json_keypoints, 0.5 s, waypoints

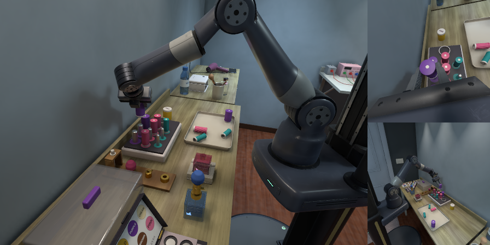R 583 -257 993, -8 -72 -69, -99 11 0, 36. Base. Camera 527 545 1344, -13 -87 -48, -99 13 4
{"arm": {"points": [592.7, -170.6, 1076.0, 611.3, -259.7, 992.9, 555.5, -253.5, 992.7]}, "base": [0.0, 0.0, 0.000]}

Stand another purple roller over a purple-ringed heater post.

{"arm": {"points": [596.4, -170.8, 1042.4, 610.9, -259.4, 959.2, 563.3, -254.1, 959.1]}, "base": [-0.1, -0.1, 0.000]}
